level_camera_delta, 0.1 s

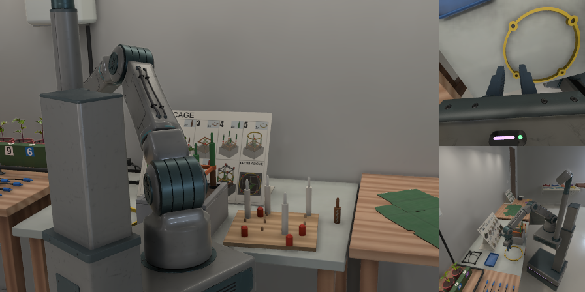R -417 491 1645, 0 100 0, 86 0 -51, 24. Base. Camera 1367, -1 24 97, 100 3 0

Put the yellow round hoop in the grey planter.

R475554504500501501500 B500500500
